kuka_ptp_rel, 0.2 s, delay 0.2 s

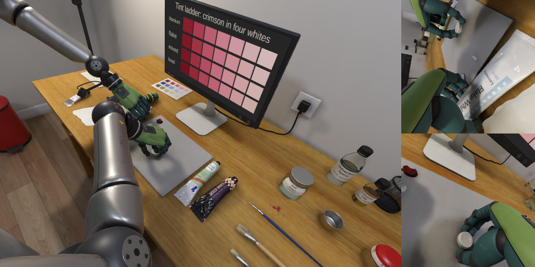R joints 42 -3 -88 83 3 -86 88, 435 161 21, 4 1 -100, 100 0 4, 30, tips 15 23 125, 24 67 126, 6 68 126, -10 41 66, -22 39 60. L joints 11 76 -52 102 99 -14 -83, 429 377 17, 43 15 -89, -33 94 0, 44, tips 15 -18 125, 20 -79 125, 4 -75 126, -13 -73 122, -28 -74 109. Camera 324 -261 520, 41 61 -68, 89 -44 13

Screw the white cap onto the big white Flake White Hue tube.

R: GRIP(7.8)
R: SET_thumb({thumb_x 0.0, thumb_y -1.8, thumb_z -0.8})
R: SET_index({index_x 0.1, index_y 1.6, index_z -0.9})
R: SET_middle({middle_x 0.0, middle_y -3.0, middle_z -1.0})
L: PTP_REL {A1 0.03, A2 0.01, A3 -0.03, A4 0.01, A5 -0.10, A6 0.01, A7 0.11}
L: GRIP(43.5)
L: SET_index({index_x 0.6, index_y 1.1, index_z 0.1})
L: SET_ring({ring_x -0.3, ring_y -4.2, ring_z 0.3})
L: SET_little({little_x -0.1, little_y 3.2, little_z 0.0})
